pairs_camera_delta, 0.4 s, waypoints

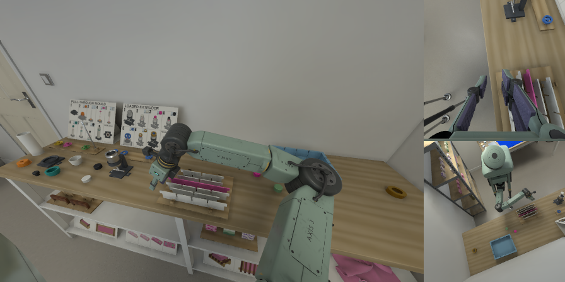R -206 154 528, -46 64 61, 36 -49 79, 30. Base. Camera 1369, 0 -85 -53

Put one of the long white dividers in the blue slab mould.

position x=+1 y=+0 z=+0 rotation rx=+0.0 ry=-0.1 rz=+0.1 | base forward=+85 left=-71 turn_left=+3.7
